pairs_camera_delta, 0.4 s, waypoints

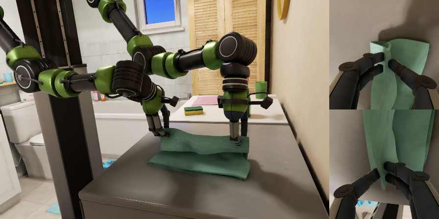R -1 68 750, 28 83 48, -40 56 -73, 4, tips 0 -13 147, 12 8 148, -12 8 148. L 205 76 646, 25 80 54, -40 59 -70, 4, tips 0 15 146, 12 -6 147, -12 -6 147. Camera 1191, -9 -97 -25

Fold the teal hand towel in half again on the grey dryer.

R: position x=+19 y=-35 z=+35 rotation rx=-9.7 ry=-1.5 rz=+8.2 grip=-4 thumb thumb_x=+0 thumb_y=+12 thumb_z=-5 index index_x=+0 index_y=-9 index_z=-4 middle middle_x=+0 middle_y=-9 middle_z=-4 | L: position x=+18 y=-34 z=+32 rotation rx=-12.9 ry=-0.5 rz=+6.8 grip=-4 thumb thumb_x=+0 thumb_y=-10 thumb_z=-4 index index_x=+0 index_y=+7 index_z=-3 middle middle_x=+0 middle_y=+7 middle_z=-3
